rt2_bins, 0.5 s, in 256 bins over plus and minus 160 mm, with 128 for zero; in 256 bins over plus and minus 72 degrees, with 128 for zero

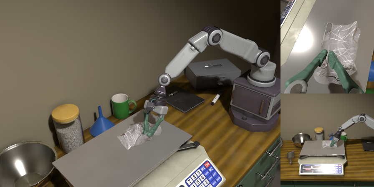R 587 -167 166, 51 7 -86, 12 -99 -1, 2. Camera 1148 411 844, -57 -63 -52, -72 69 -4

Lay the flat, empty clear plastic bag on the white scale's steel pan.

0 124 98 190 127 124 121 241
